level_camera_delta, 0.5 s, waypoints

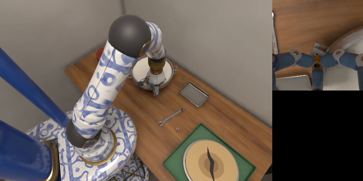R 48 747 504, -1 100 0, -6 0 100, 12, tips 0 -15 131, 12 6 131, -12 7 132. Base. Camera 1642, -6 83 55, 100 7 0

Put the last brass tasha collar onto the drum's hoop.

R499514500500500500497t500500500i499500500m501500499
